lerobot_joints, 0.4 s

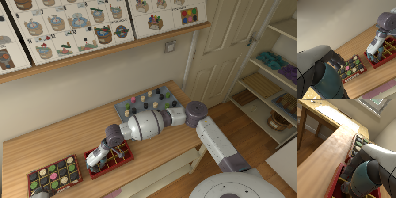R joints 123 12 -91 95 95 -49 -8, 633 290 45, -2 7 -100, 2 100 7, 4, tips 20 45 154, 33 69 155, 9 70 155. L joints 98 115 -27 132 108 -76 30, 425 450 331, 0 -1 -100, -100 -1 0, 119, tips 21 14 152, 30 -130 154, 6 -130 154. Torso joints 323. Base. Camera 199 222 1024, 58 -32 -75, -47 -88 1
{"right_j1.pos": 122.7, "right_j2.pos": 12.0, "right_j3.pos": -90.7, "right_j4.pos": 95.0, "right_j5.pos": 94.8, "right_j6.pos": -48.5, "right_j7.pos": -8.1, "right_grip.pos": 3, "right_thumb_x.pos": 20.5, "right_thumb_y.pos": 45.0, "right_thumb_z.pos": 153.5, "right_index_x.pos": 32.7, "right_index_y.pos": 68.6, "right_index_z.pos": 154.9, "right_middle_x.pos": 9.3, "right_middle_y.pos": 69.7, "right_middle_z.pos": 154.6, "left_j1.pos": 98.1, "left_j2.pos": 114.7, "left_j3.pos": -27.5, "left_j4.pos": 132.5, "left_j5.pos": 107.9, "left_j6.pos": -76.4, "left_j7.pos": 29.8, "left_grip.pos": 100, "left_thumb_x.pos": 21.5, "left_thumb_y.pos": 13.7, "left_thumb_z.pos": 151.9, "left_index_x.pos": 29.9, "left_index_y.pos": -129.6, "left_index_z.pos": 153.6, "left_middle_x.pos": 5.8, "left_middle_y.pos": -130.1, "left_middle_z.pos": 154.5, "t1.pos": 323.0, "forward.pos": 0.0, "left.pos": 0.0, "turn_left.pos": 0.0}

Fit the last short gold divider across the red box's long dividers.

{"right_j1.pos": 125.4, "right_j2.pos": 12.0, "right_j3.pos": -89.3, "right_j4.pos": 95.0, "right_j5.pos": 97.4, "right_j6.pos": -50.1, "right_j7.pos": -7.8, "right_grip.pos": 29, "right_thumb_x.pos": 21.2, "right_thumb_y.pos": 28.9, "right_thumb_z.pos": 153.5, "right_index_x.pos": 34.0, "right_index_y.pos": 85.5, "right_index_z.pos": 154.8, "right_middle_x.pos": 8.3, "right_middle_y.pos": 86.5, "right_middle_z.pos": 154.4, "left_j1.pos": 98.0, "left_j2.pos": 114.7, "left_j3.pos": -27.4, "left_j4.pos": 132.5, "left_j5.pos": 107.9, "left_j6.pos": -76.4, "left_j7.pos": 29.8, "left_grip.pos": 100, "left_thumb_x.pos": 21.5, "left_thumb_y.pos": 13.7, "left_thumb_z.pos": 151.9, "left_index_x.pos": 29.9, "left_index_y.pos": -129.6, "left_index_z.pos": 153.6, "left_middle_x.pos": 5.8, "left_middle_y.pos": -130.1, "left_middle_z.pos": 154.5, "t1.pos": 323.2, "forward.pos": 0.1, "left.pos": 0.1, "turn_left.pos": 0.0}
